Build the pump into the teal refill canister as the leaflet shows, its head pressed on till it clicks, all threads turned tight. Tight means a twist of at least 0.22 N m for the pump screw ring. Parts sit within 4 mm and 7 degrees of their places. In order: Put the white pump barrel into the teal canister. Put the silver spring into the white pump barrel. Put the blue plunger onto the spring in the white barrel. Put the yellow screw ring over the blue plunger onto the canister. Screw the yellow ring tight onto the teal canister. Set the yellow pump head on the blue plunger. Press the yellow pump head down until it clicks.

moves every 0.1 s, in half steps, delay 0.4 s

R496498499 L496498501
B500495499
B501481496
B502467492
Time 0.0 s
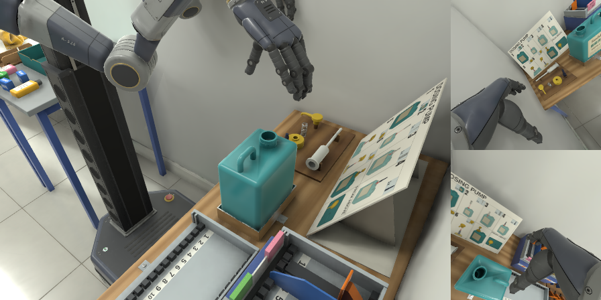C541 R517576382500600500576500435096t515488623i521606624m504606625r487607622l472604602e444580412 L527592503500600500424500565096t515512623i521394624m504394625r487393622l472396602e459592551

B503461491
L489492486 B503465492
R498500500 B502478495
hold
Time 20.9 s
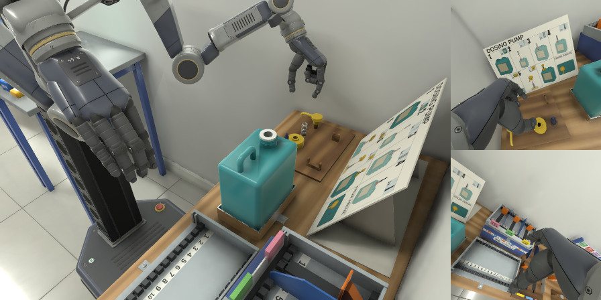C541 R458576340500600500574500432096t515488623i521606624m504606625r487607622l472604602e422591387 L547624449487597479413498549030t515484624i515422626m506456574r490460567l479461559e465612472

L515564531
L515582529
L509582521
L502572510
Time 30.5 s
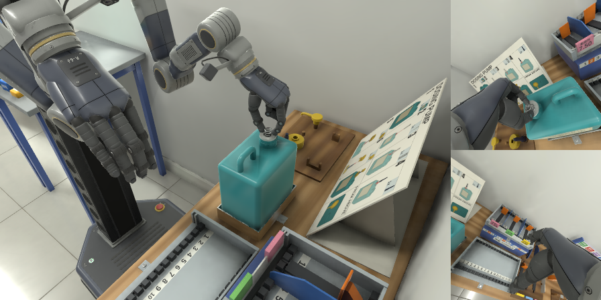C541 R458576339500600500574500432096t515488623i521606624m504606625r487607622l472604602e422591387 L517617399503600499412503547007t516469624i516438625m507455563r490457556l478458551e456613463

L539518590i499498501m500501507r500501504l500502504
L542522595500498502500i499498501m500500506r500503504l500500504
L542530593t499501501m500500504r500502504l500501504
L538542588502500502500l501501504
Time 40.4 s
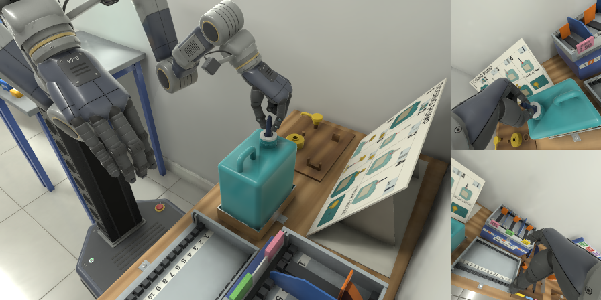C541 R458576339500600500574500432096t515488623i521606624m504606625r487607622l472604602e422591387 L517614398500600501411500546001t516465624i516443626m507455563r490457556l478458551e458612460

L498498500t500502500i500498500
L498476500t500503500i499497500
L498452502t500504500i499496500
L505438515t499507500i499491499m500500502r500502503l500500502
L514438534t499505500i499493499m500502507r500502506l501502505
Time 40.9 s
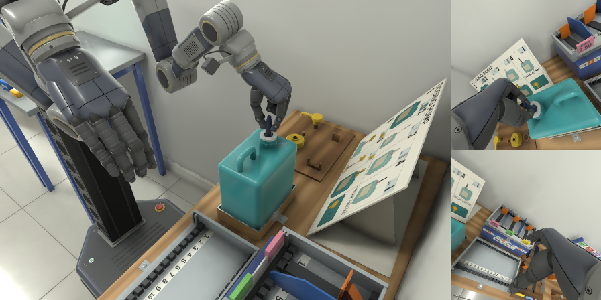C541 R458576339500600500574500432096t515488623i521606624m504606625r487607622l472604602e422591387 L517614399501600501411500546003t516467624i516442626m507455562r490457556l478458551e458612460

L527468557i500496500m500501505r500502506l500501503
L539502579m499501506r500500502l501502505
L543520589m499500505r500500502
L542526587m500500505r500500502
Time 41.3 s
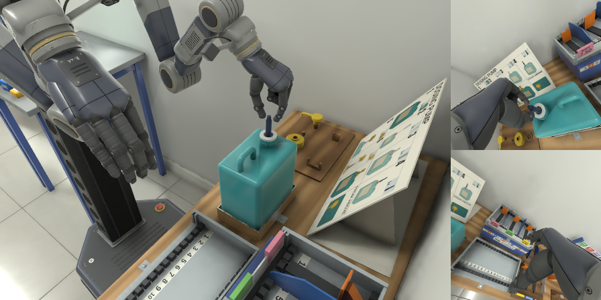C541 R458576339500600500574500432096t515488623i521606624m504606625r487607622l472604602e422591387 L518604401501600501411500546013t516473624i515435625m507455564r490459558l478458552e464608455

L539532583m500500502r500501503l500500502
L539540579m500500502r500500502
L536550576r500500502
L534558570
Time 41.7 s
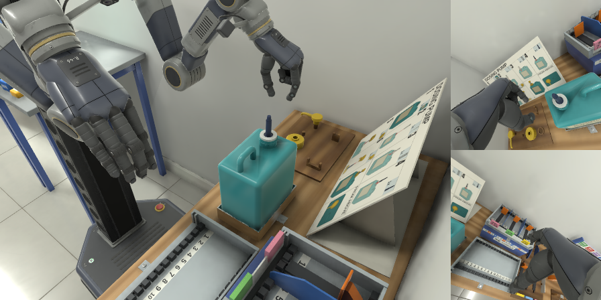C541 R458576339500600500574500432096t515488623i521606624m504606625r487607622l472604602e422591387 L527604418500600501411500547015t515474624i515432626m506457572r490460563l479461558e463611462

L531568563
L525576554
L520584545
L516588535
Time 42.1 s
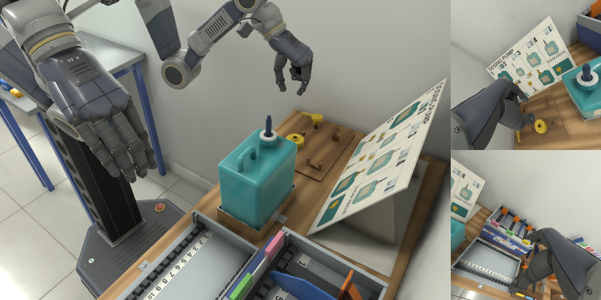C541 R458576339500600500574500432096t515488623i521606624m504606625r487607622l472604602e422591387 L535613433500600501412500547014t515474624i515432626m506457574r490460565l478461559e460613468

L510592526
L506592519
L502582510
L499568504
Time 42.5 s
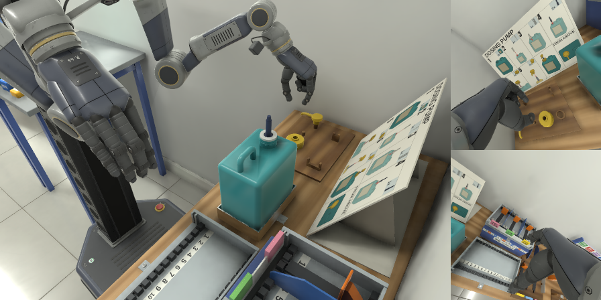C541 R458576340500600500574500432096t515488623i521606624m504606625r487607622l472604602e422591387 L542633446500600501411500547014t515474624i515432626m506457574r490460566l478461560e452616474

L498550502
L498534500498500500500
L498516498
hold
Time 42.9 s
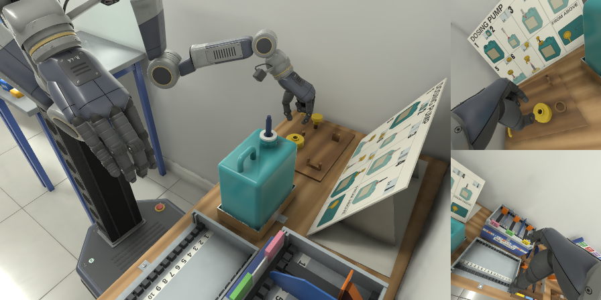C541 R458576340500600500574500432096t515488623i521606624m504606625r487607622l472604602e422591387 L544650450500600501411500547014t515474624i515432626m506457574r490460566l478461560e447617476

L498498500
hold
hold
Lt500504501i500494501m500500504
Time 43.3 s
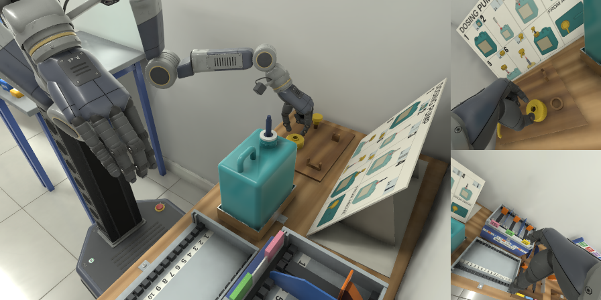C541 R458576339500600500574500432096t515488623i521606624m504606625r487607622l472604602e422591387 L544659450500600500411500547014t515474624i515432626m506457574r490460566l478461560e446617476

Lt499515502i500482502m499497520
Lt500528501i503472501m498476542
Lt500531498i506472498m497445544
Lt501522496i506481496m501448526
Lt500511497i505491497m502463506
Lm502484500
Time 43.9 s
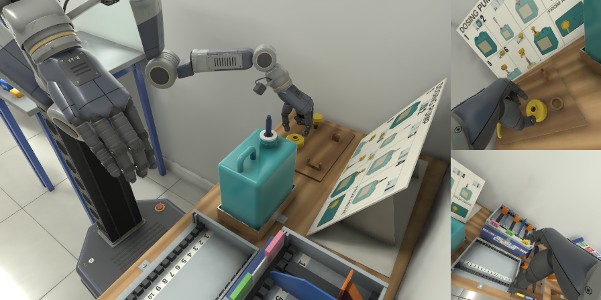C541 R458576339500600500574500432096t515488623i521606624m504606625r487607622l472604602e422591387 L544659450500600500411500547032t515484626i515419628m506456589r490460566l478461560e446617476

hold
Li501496499
hold
hold
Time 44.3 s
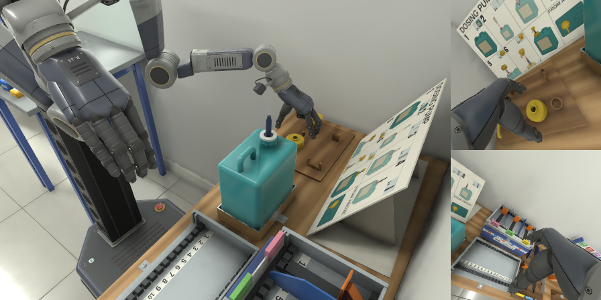C541 R458576339500600500574500432096t515488623i521606624m504606625r487607622l472604602e422591387 L544659450500600500411500547096t515512623i523398626m506396625r490460566l478461560e446617476

L498512500t500487502i500508501m500508500
L498526500500498498500t500484502i500512501m500512500
L498530500m500511500
L498526500t500497500i501504498m500504500
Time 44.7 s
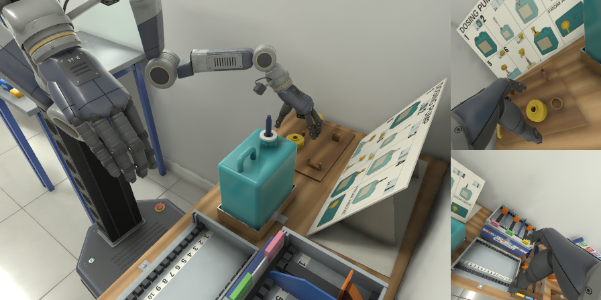C541 R458576339500600500574500432096t515488623i521606624m504606625r487607622l472604602e422591387 L544659450500600500411500547096t515512623i523396625m506394626r490460566l478461560e446617476

L498524500t500499500i500500499m500505500
L498520500t500501500i500498500m501500500
L498510500t500489500i500504501m500505500r500500499l501500499
L498502500t500499500i500503500m500502500r500499500l501500500
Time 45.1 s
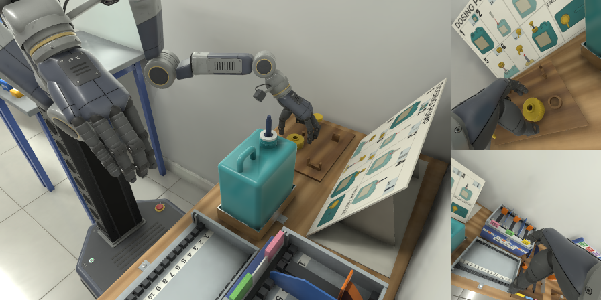C541 R458576339500600500574500432096t515488623i521606624m504606625r487607622l472604602e422591387 L544665450500600500411500546075t515497625i524408626m506406626r490460566l478461560e445617476

Lt501489500i500506500m500507499r500500499l500500499
Lt500505499i500500499m500500499r500500501l500500501
Lt500501499i500501499m500503500
Lt500499500i500504500m500505501
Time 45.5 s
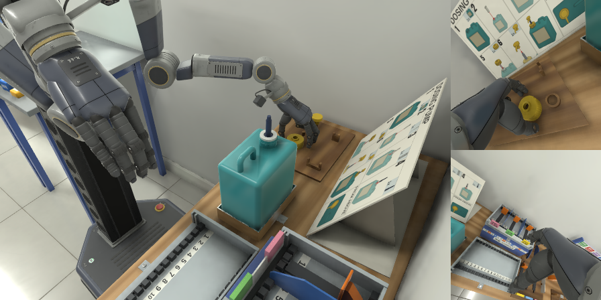C541 R458576339500600500574500432096t515488623i521606624m504606625r487607622l472604602e422591387 L544668450500600500411501546066t515492625i524410626m506410626r490460565l479461559e445617477

Lt500496500i500506500m500505500
Lt500495500i500505500m500505500
Li500505500m500505500
Lt500496500i500505500m500505500
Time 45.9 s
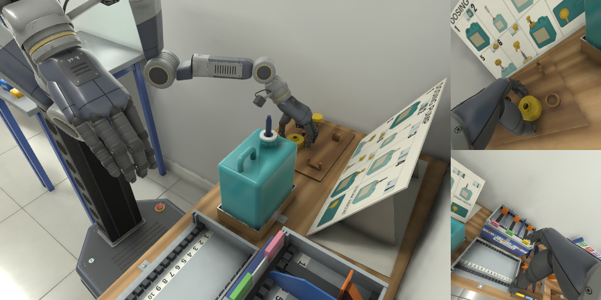C541 R458576339500600500574500432096t515488623i521606624m504606625r487607622l472604602e422591387 L544668450500600500411501546065t515493624i524412625m506413625r490460566l479461560e445617477

Lt500496500i500505500m500505500
Lt500496500i500505500m500505500
Lt500499500i500501500m500501500
Lt500492499i500503500m500503499r500500499l500500498
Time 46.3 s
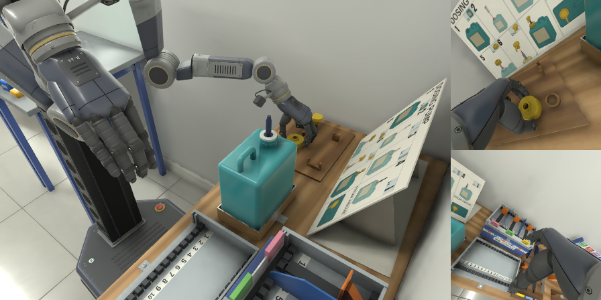C541 R458576339500600500574500432096t515488623i521606624m504606625r487607622l472604602e422591387 L544668450500600500411501546052t515488624i524420625m506420625r490460566l479461560e445617477

Lt501484498i499506499m500506498r500500497
Lt501480497i499509499m500508498l501500497
Lt501482497r500500497
Lt501480497i499511499m500510498r500500497l501499497
Lr500500497
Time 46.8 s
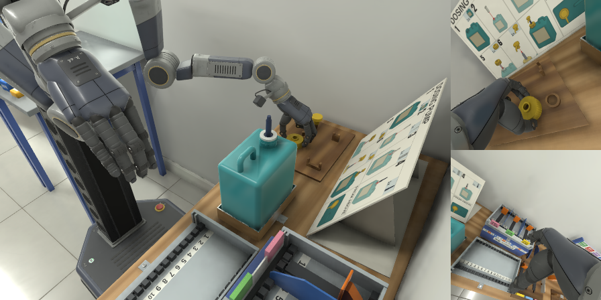C541 R458576339500600500574500432096t515488623i521606624m504606625r487607622l472604602e422591387 L544668450500600500411501546048t515486624i524422626m506423625r490460566l479461559e445617477

Li499511498r500500497l500500498
Lr500500497l500500498
L498494500
L498472498i499510498r500499498l500499498
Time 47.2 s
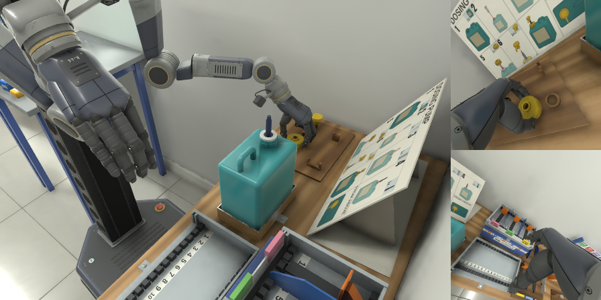C541 R458576339500600500574500432096t515488623i521606624m504606625r487607622l472604602e422591387 L544668450500600500411501546046t515485624i524423626m506423625r490460561l479460555e445617477

L498444498
L495420495
L492404494r499499499l500499499
L491398488
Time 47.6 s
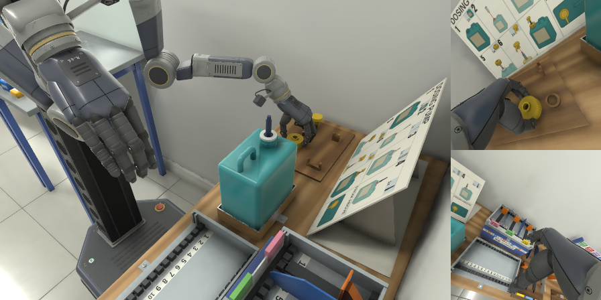C541 R458576339500600500574500432096t515488623i521606624m504606625r487607622l472604602e422591387 L544667450500600500411500546046t515485625i524423625m506424625r490460559l479460553e445617477

L490396482
L484398475r500499499
L480402468
L479406460
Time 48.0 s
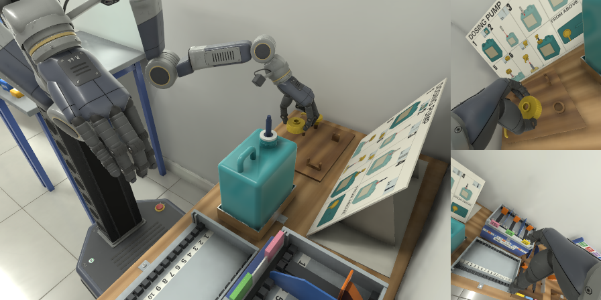C541 R458576340500600500574500432096t515488623i521606624m504606625r487607622l472604602e422591387 L543646448501600500411501546046t515485625i524423625m506424625r490459557l478458552e447616476

L473410455
L469416445500490502500
L465422438500480502500
L462430431500478500500
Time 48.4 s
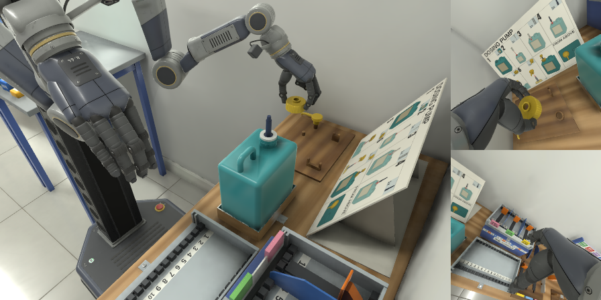C541 R458576339500600500574500432096t515488623i521606624m504606625r487607622l472604602e422591387 L540626442501600500411501546046t515485625i524423625m506424625r490458556l478458551e452616473

L458440425500478500500
L455450420500478500500
L452458416500478500500
L452466415500480500500t503480497r500499499
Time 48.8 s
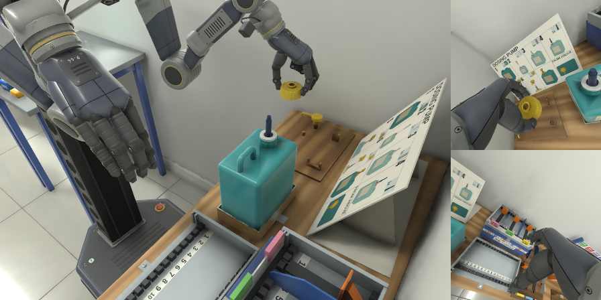C541 R458576339500600500574500432096t515488623i521606624m504606625r487607622l472604602e422591387 L532607427500600500406500535046t515485625i524423625m506424625r490458556l478458551e462612464

L455476418500482502500
L463494435500486502500
L474514457500492500500
L487526480500496500500
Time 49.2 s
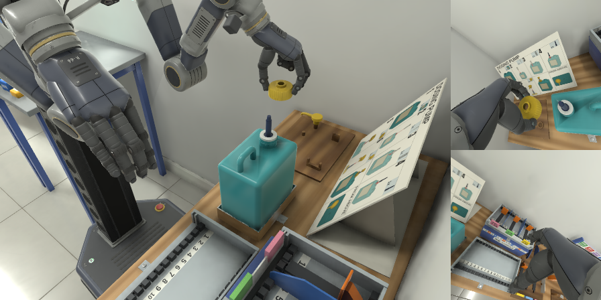C541 R458576339500600500574500432096t515488623i521606624m504606625r487607622l472604602e422591387 L522597409501600500402501519046t515485625i524423625m506424625r490458556l478458551e466606452

L495528497
L498518502t500480497
hold
hold
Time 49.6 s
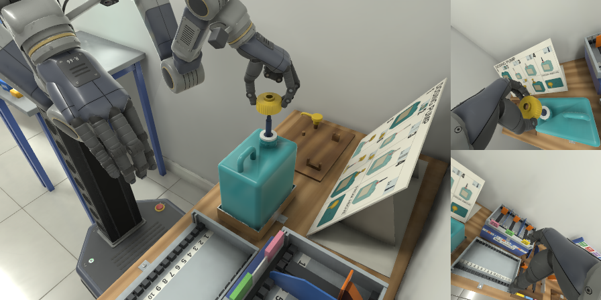C541 R458576339500600500574500432096t515488623i521606624m504606625r487607622l472604602e422591387 L516599398500600501401500511046t517485625i524423625m506424625r490457556l478458551e464605448

hold
L500508502
L503518503
L501522504
